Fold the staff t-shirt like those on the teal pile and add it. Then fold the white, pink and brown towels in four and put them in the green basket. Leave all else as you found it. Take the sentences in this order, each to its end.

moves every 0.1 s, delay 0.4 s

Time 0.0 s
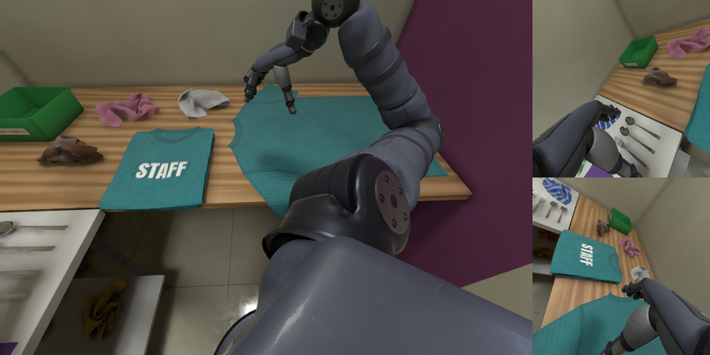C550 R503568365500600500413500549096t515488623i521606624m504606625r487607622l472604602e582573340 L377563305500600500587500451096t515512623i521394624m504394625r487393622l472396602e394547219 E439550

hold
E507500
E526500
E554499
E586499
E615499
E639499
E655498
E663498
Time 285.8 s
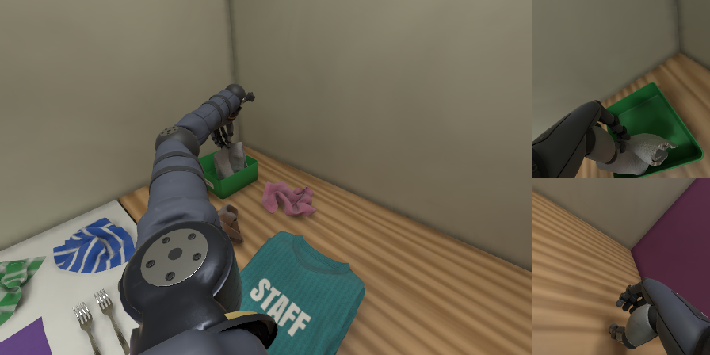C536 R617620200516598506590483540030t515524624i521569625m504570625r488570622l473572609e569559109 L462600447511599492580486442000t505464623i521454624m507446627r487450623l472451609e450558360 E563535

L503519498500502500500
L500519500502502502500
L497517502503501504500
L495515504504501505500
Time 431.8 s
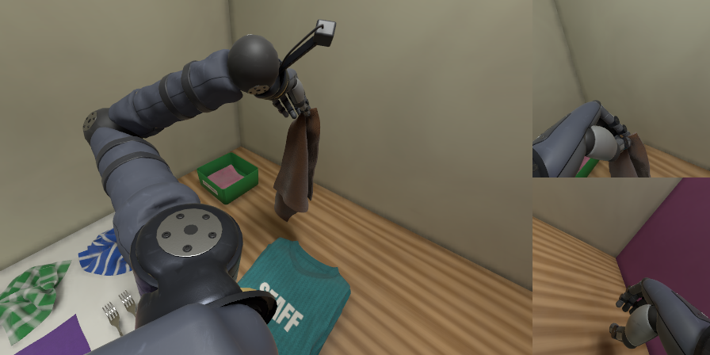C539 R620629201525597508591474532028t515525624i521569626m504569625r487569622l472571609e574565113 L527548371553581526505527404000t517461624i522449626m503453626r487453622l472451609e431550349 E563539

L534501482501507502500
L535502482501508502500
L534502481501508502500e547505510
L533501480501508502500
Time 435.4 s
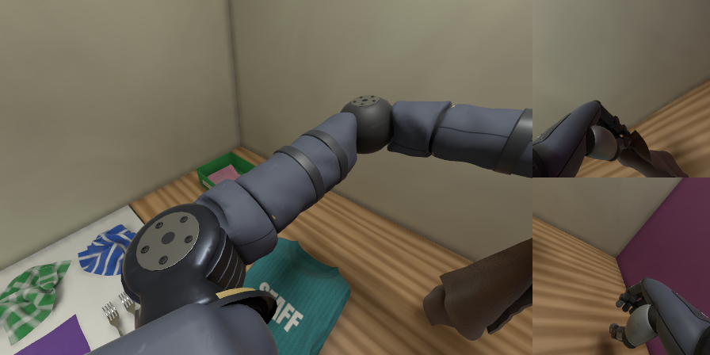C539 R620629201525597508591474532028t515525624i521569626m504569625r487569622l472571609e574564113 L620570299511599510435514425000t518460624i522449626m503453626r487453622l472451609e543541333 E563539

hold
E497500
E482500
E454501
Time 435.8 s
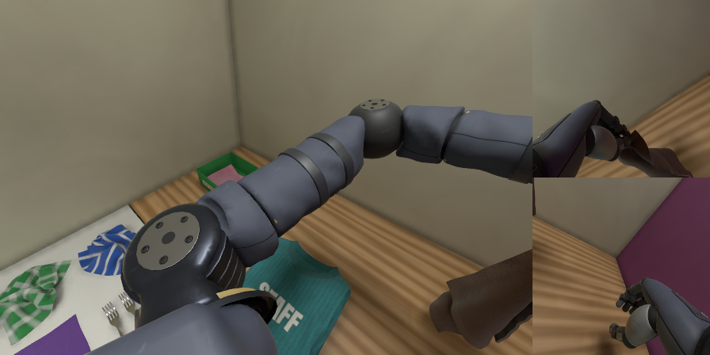C539 R620629201525597508591474532028t515525624i521569626m504568625r487569622l472571609e574564113 L621571297509599511435514426000t518460624i522449626m503453626r487453622l472451609e545541332 E563539

E420503
E388504
E366505
E355505
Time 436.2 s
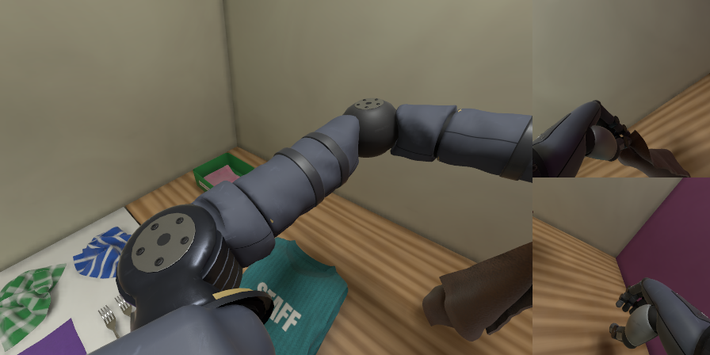C539 R622629209524597510589474538028t515525624i521569626m504568625r487569622l472571609e582564118 L616571305508599511440514421000t518460624i522449626m503453626r487453622l472451609e538541334 E559539

E358505
E374505
E402504
E438503
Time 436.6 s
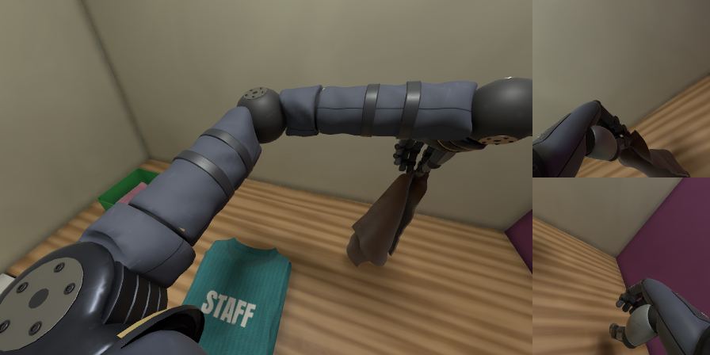C540 R616629272516597521558474577028t515525624i521569626m504569625r487569622l472571609e627564173 L564571353502599514487514402000t518460624i522449626m503453626r487453622l472451609e482541339 E529540

hold
hold
hold
hold
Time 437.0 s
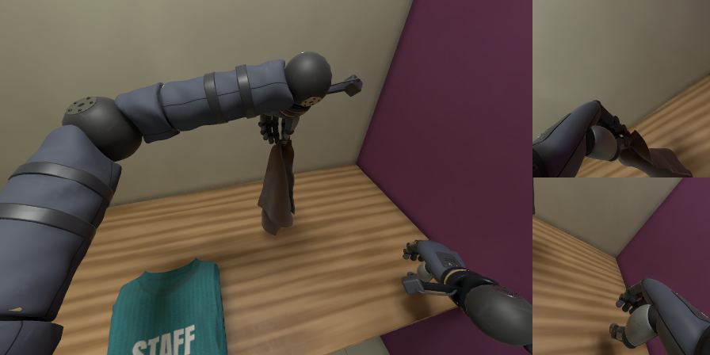C542 R585628320505597526517474595028t515525624i521569626m504568625r487569622l472571609e640564237 L502570369495599513532514406000t518460624i522449626m503453626r487453622l472451609e435540319 E502541

hold
hold
hold
hold
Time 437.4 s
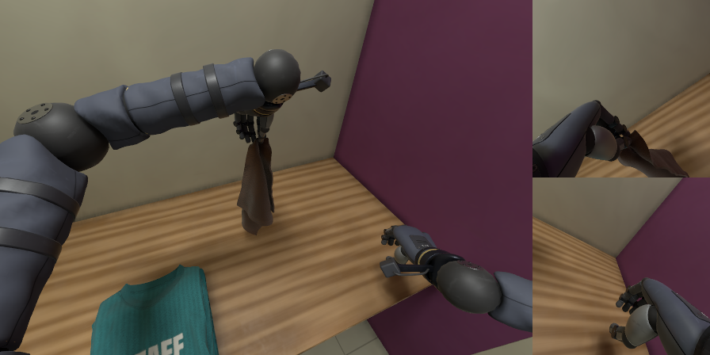C542 R581628324504597526513474596028t515525624i521569626m504569625r487569622l472571609e639563242 L496570369495599513536514408000t518460624i522449626m503453626r487453622l472451609e431540316 E500541

hold
R497500502500501503500
R493499503501502506500
R490499505501503508500
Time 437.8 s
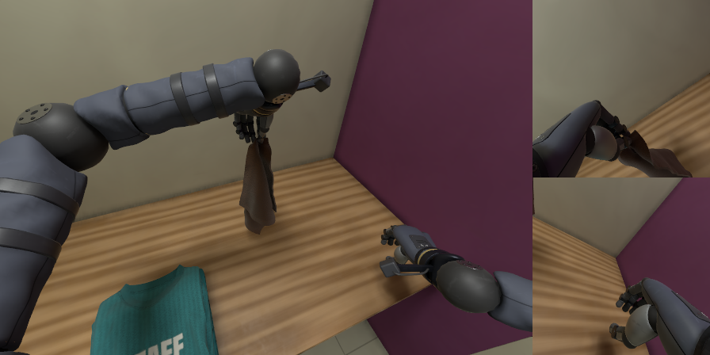C542 R581628324504597526513474596028t515525624i521569626m504568625r487569622l472571609e639563243 L496570369495599513536514408000t518460624i522449626m503453626r487453622l472451609e431540316 E500541

R488499506501504508500
R487499507502505509500
R486499507502505511500
R485500507502505512500e497515505
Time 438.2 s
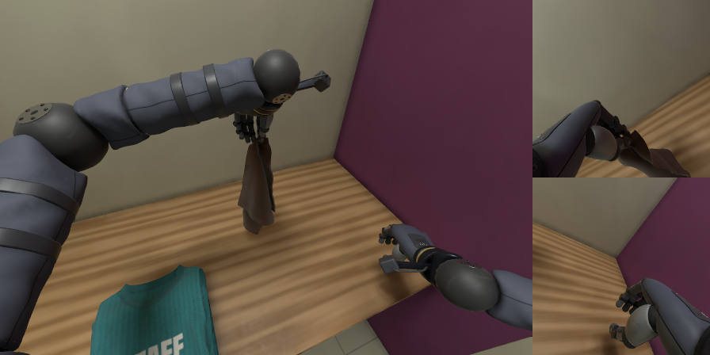C542 R579628325498596526518474595028t515525624i521569626m504569625r487569622l472571609e639565243 L496570369495599513536514408000t518460624i522449626m503453626r487453622l472451609e431540316 E500541

R483500508502505512500
R483500509502505513500
R482500510502506514500
R480501510502506515500
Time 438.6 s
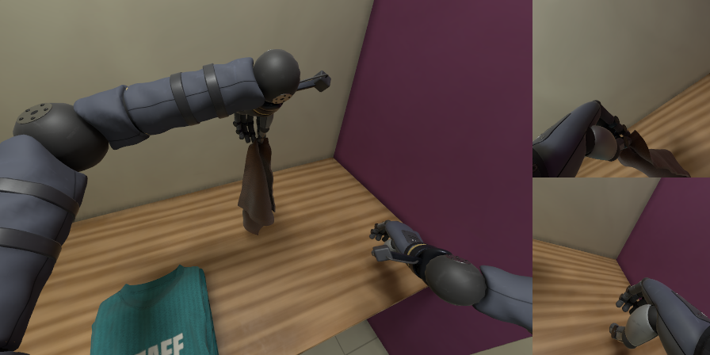C542 R572627328485594530529476593028t515525624i521569626m504569625r487569622l472571609e638570246 L496570369495599513536514408000t518460624i522449626m503453626r487453622l472451609e431540316 E500541

R478501510503506515500
R478501510503507516500
R478501510503507516500
R477501510503507516500
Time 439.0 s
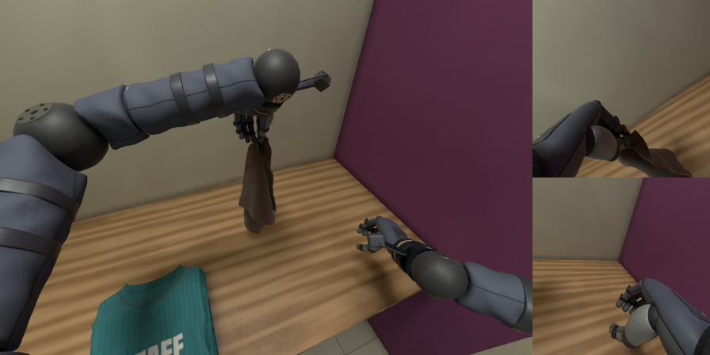C542 R565627332471590534539479590028t515525624i521569626m504568625r487569622l472571609e637576249 L496570369495599513536514408000t518460624i522449626m503453626r487453622l472451609e431540316 E500541

R477502511503507515500
R476502511505506514500
R476502510507505513500
R476503510508506512500e480530504
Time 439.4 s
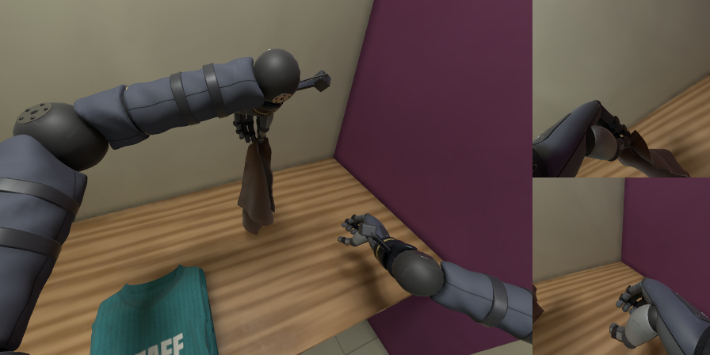C542 R553627337453577542554488584028t515525624i521569626m504568625r487569622l472571609e631589254 L496570369495599513536514408000t518460624i522449626m503453626r487453622l472451609e431540316 E500541

R476503510508506512500
R476503510508505511500
R477504510508505511500
R478504509507505510500
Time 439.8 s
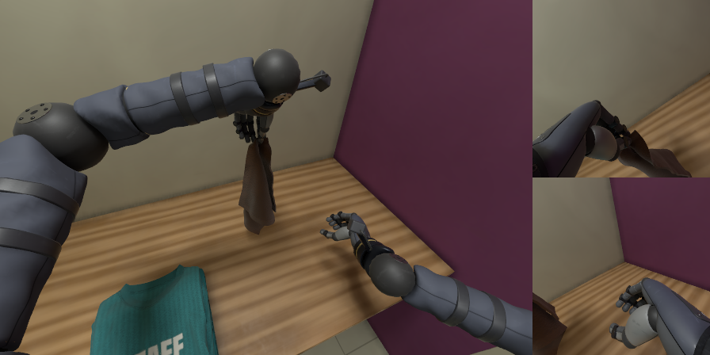C542 R543627342443563553563492577028t515525624i521569626m504569625r487569622l472571609e623602256 L496570369495599513536514408000t518460624i522449626m503453626r487453622l472451609e431540316 E500541

R479504508507505510500
R480503508506504509500e476520501
R482503508506504508500e478517502
R484503508505504508500
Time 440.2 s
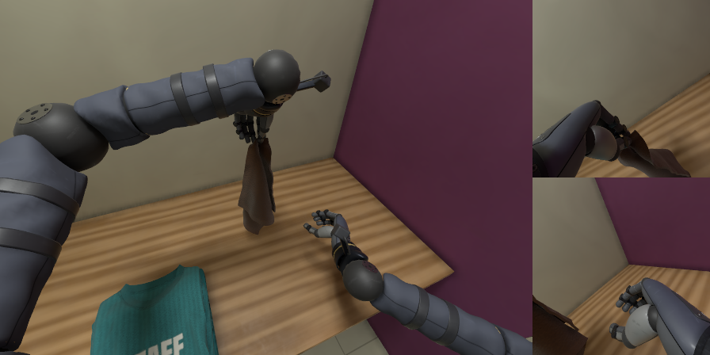C542 R533628347438546564570494572028t515525624i521569626m504569625r487569622l472571609e612615256 L496571369495599513536514408000t518460624i522449626m503453626r487453622l472451609e431540316 E500541

R485504507504503507500
R487503506504503506500
R489502504504503505500
R493501502
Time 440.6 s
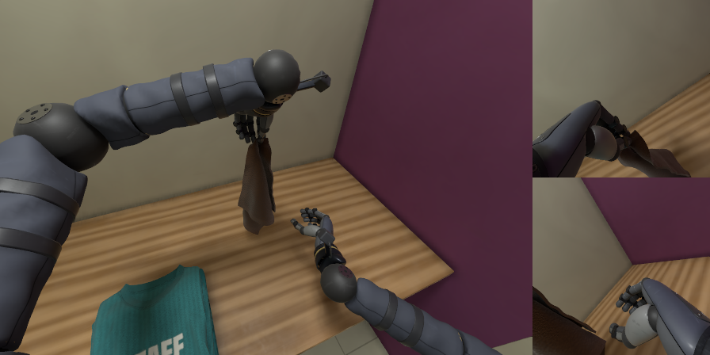C542 R525629351437533571574498567028t515525624i521569626m504569625r487569622l472571609e602623256 L496571369495599513536514408000t518460624i522449626m503453626r487453622l472451609e431540316 E500541

R498501501501500501500
hold
hold
hold
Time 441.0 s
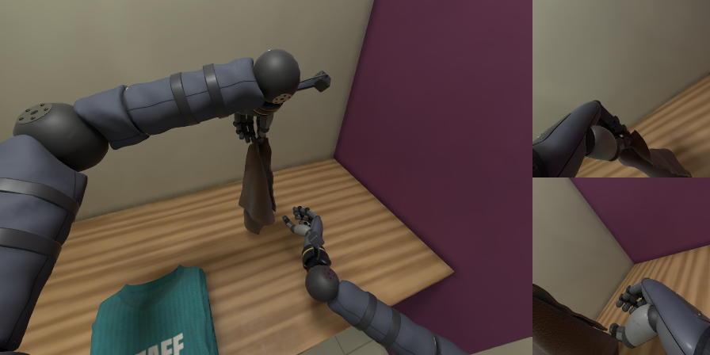C542 R520629353438525575577500564028t515525624i521569626m504569625r487569622l472571609e595628256 L496570369495599513536514408000t518460624i522449626m503453626r487453622l472451609e432540316 E500541

hold
hold
hold
R500500499
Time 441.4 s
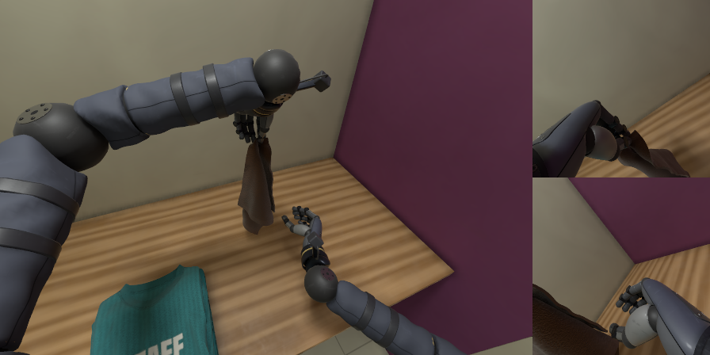C542 R520629353438524574577500564028t515525624i521569626m504569625r487569622l472571609e595628256 L496570369495599513536514408000t518460624i522449626m503453626r487453622l472451609e431540316 E500541

hold
hold
R499500500
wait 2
R499501501
R497501502
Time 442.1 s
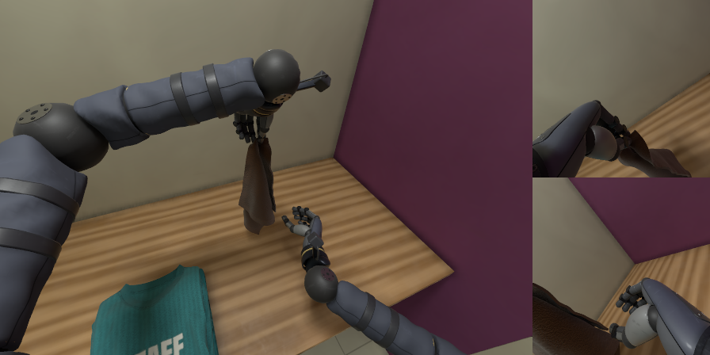C542 R520629353438524574577500564028t515525624i521569626m504569625r487569622l472571609e595628256 L496570369495599513536514408000t518460624i522449626m503453626r487453622l472451609e431540316 E500541

R495502503
R495502503
R494502504
R494502504
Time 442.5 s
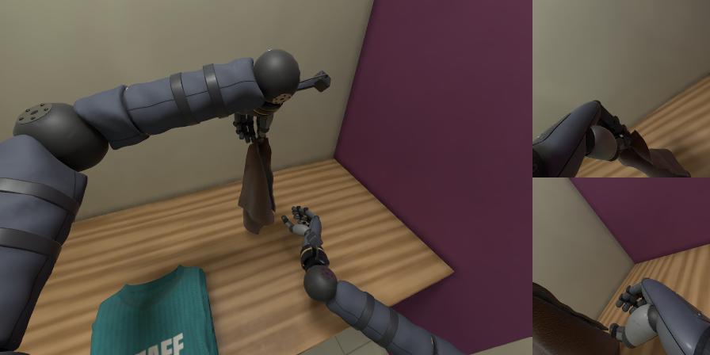C542 R519629354438524574577500564028t515525624i521569626m504569625r487569622l472571609e594628256 L496570369495599513536514408000t518460624i522449626m503453626r487453622l472451609e431540316 E500541

R494502505
R494502506499500500500
R493502507e494500508
R494502507e495500508
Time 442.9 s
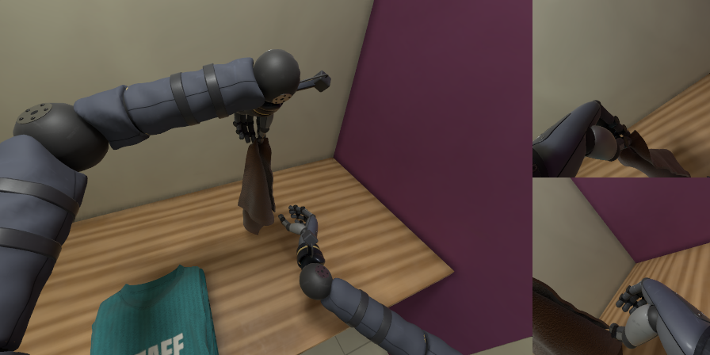C542 R517630355438524574577500564028t515525624i521569626m504568625r487569622l472571609e592629257 L496570369495599513536514408000t518460624i522449626m503453626r487453622l472451609e431540316 E500541

R495503507e495500507
R495503507500500501500
R496501508
R496501508
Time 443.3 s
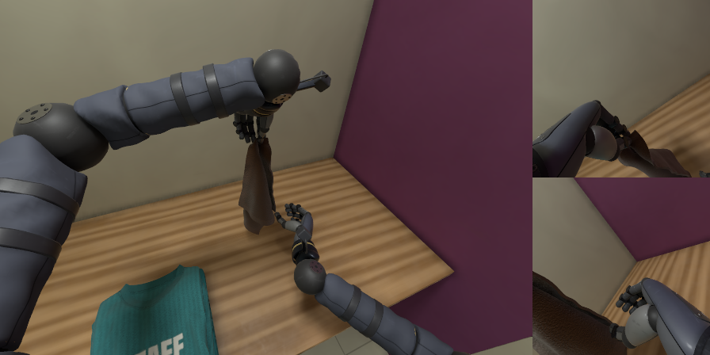C542 R514630358438525574577500564028t515525624i521569626m504569625r487569622l472571609e589629261 L496570369495599513536514408000t518460624i522449626m503453626r487453622l472451609e431540316 E500541

R497502508
R497502507
R497501506
R497501506
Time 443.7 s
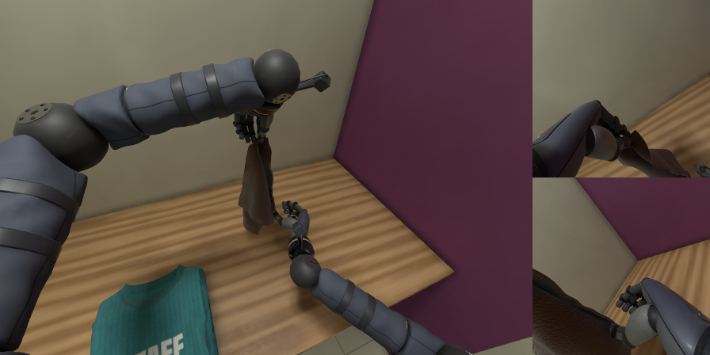C542 R512631362437524574577501564028t515525624i521569626m504569625r487569622l472571609e586629263 L496570369495599513536514408000t518460624i522449626m503453626r487453622l472451609e431540316 E500541

R498501505
R498501504
hold
hold
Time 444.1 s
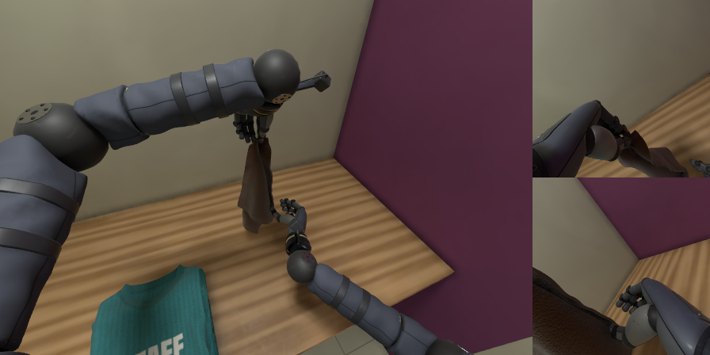C542 R511632365437524574577501564028t515525624i521569626m504569625r487569622l472571609e584629265 L496570369495599513536514408000t518460624i522449626m503453626r487453622l472451609e431540316 E500541

hold
hold
hold
hold
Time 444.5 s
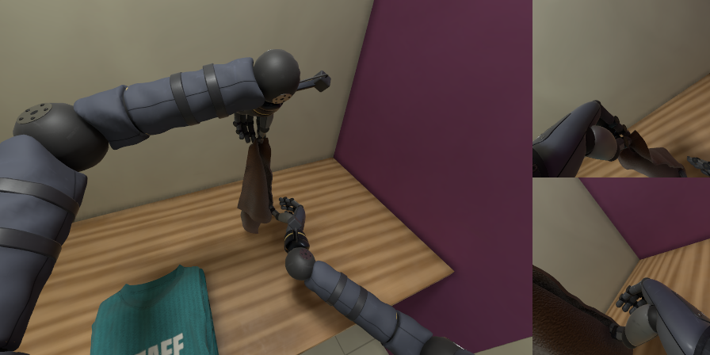C542 R511632366437524574577501564028t515525624i521569626m504569625r487569622l472571609e584629265 L496570369495599513536514408000t518460624i522449626m503453626r487453622l472451609e431540316 E500541

hold
hold
hold
hold
